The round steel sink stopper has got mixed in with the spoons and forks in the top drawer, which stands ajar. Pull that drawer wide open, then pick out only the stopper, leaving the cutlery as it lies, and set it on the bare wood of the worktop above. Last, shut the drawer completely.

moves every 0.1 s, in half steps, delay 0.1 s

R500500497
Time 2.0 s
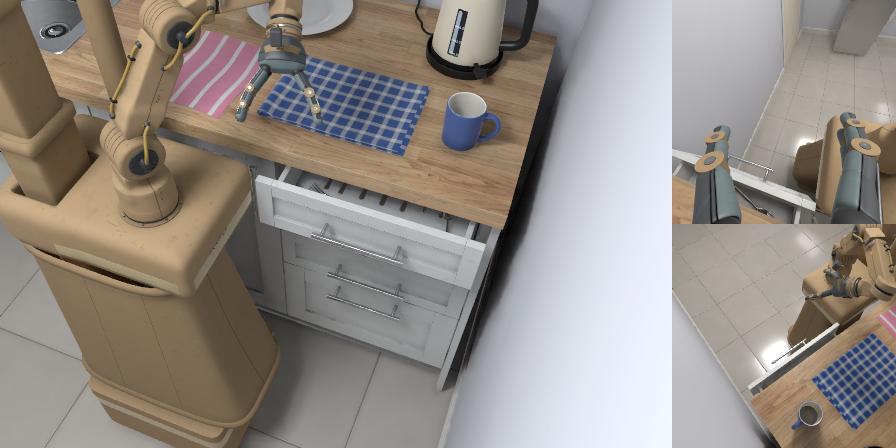C553 R481678440497556417400499504106t500437622i510562623m490562623e440647454

R506504490506494502500t500506500i500494500m500494500
R517510480512486505500t500512500i500489500m500489500
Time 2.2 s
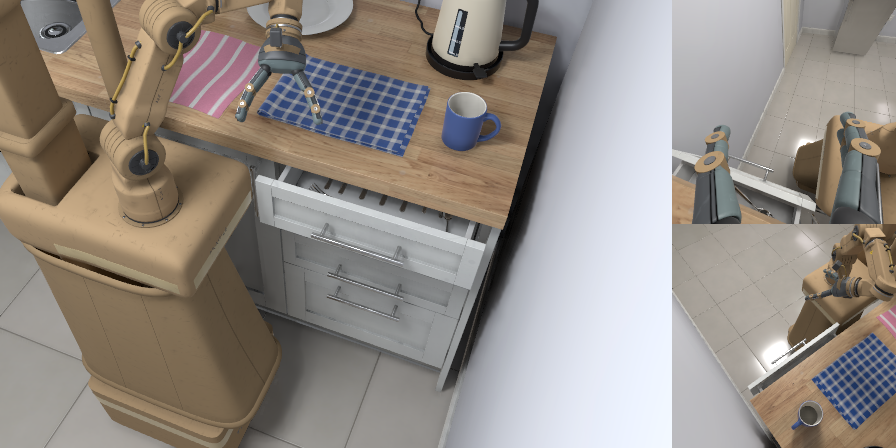C553 R481678440497557418400499503106t500437622i510562623m490562623e440647454

R528518474520478504500t500511500i500489500m500489500
R537524474529470504500t500509499i500490499m500490499
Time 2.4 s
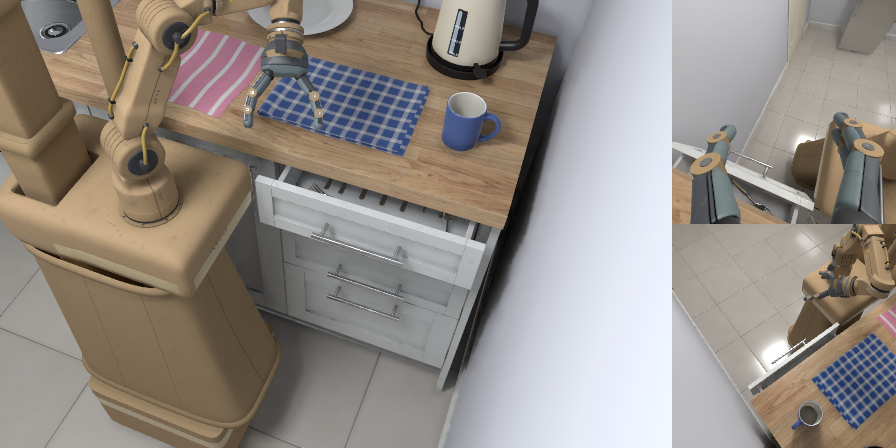C553 R484680437501561421400497496094t500445623i510554624m490554624e439646453

R541528472536466502500t500507499i500490499m500490499
R538532472540462500500t500506500i500489500m500489500
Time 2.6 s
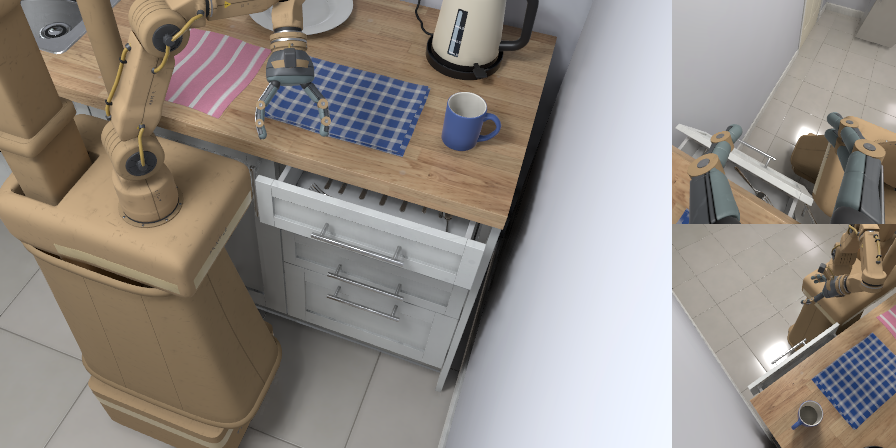C553 R488683435508570429401496484083t500450622i510548623m490548623e437645450

R535538472544460499500t500506500i500488500m500488500
R534544474547458498500t500506500i500488500m500488500
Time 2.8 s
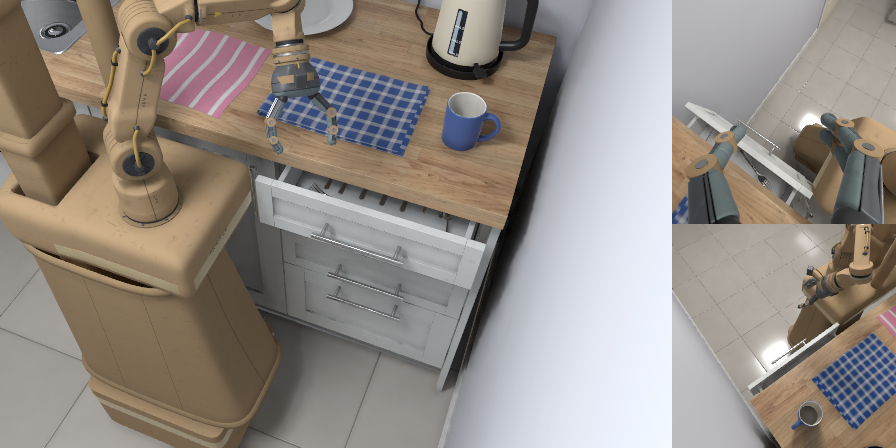C553 R493689431519582447406501467071t500455622i510540623m490540623e432642443

R532548475548460497500t500507500i500488500m500488500
R528548477545462494500t500508500i500488500m500488500
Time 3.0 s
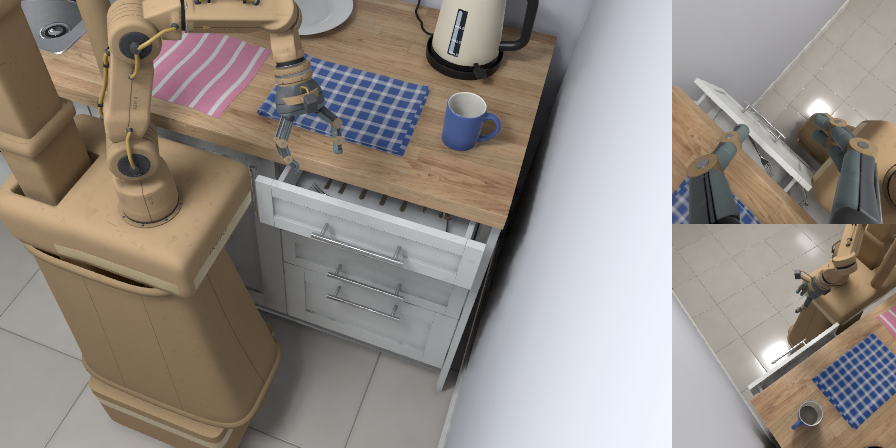C553 R496693430525589461410506457062t500458622i510534623m490534623e430641441

R524548479542464492500t500509500i500495500m500495500
R520550480539466489500t500509500i500495500m500495500
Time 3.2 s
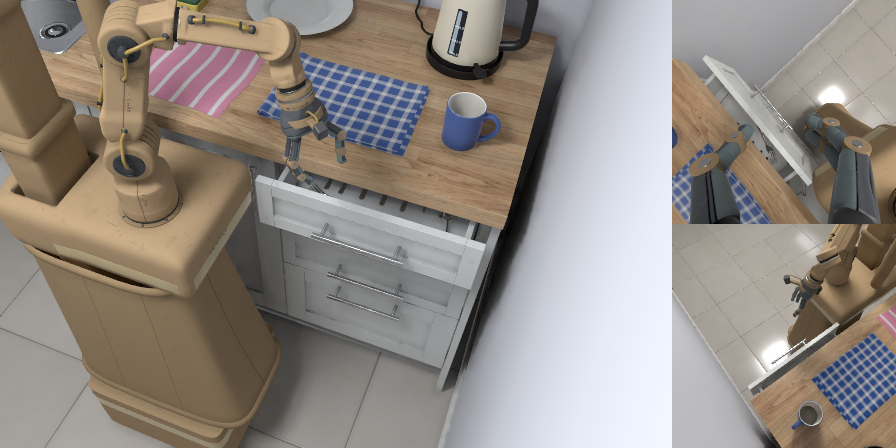C553 R499698428531593480417516447051t500462622i510527623m490527623e429641439

R515552483535470488500t500509500
R509552487529474488500t500502500
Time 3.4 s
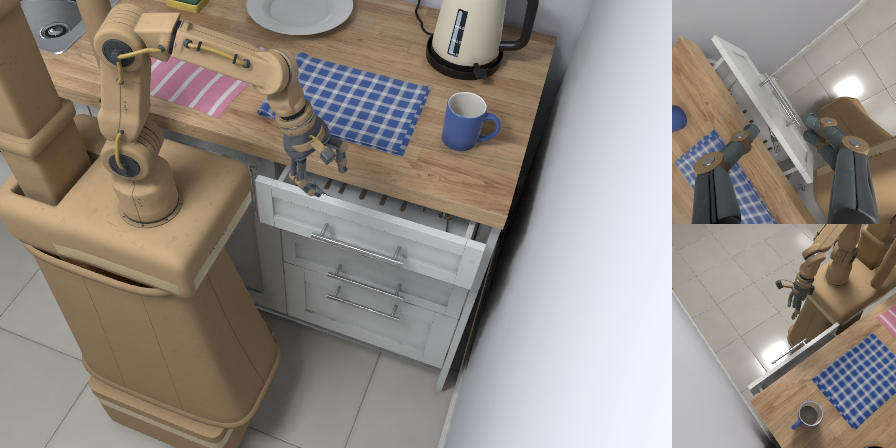C553 R501704427536593497425527440044t500468622i510526623m490526623e429641437

R506552490526478488500t500511498i500490498m500490498
R502552491525480490500t500505500i500499500m500499500
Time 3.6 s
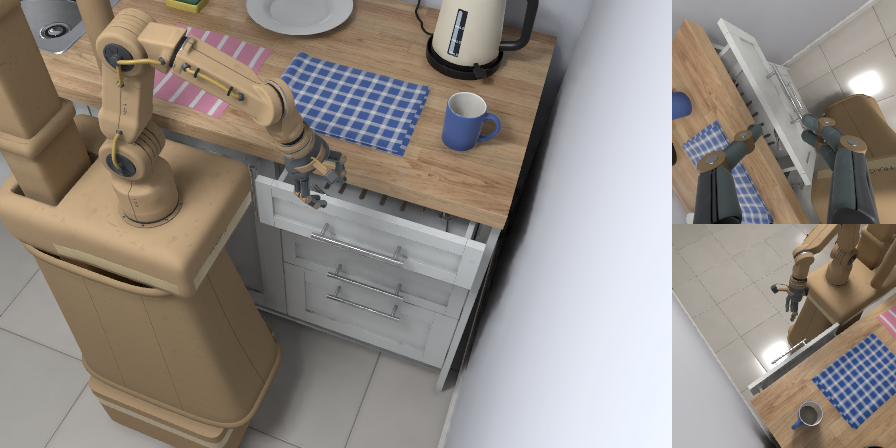C553 R502710426540591511432537437040t500470622i510524623m490524623e431641435

R501552493522482487500t500508499i500495499m500495499
R501550493520484486500t500500501i500504501m500504501
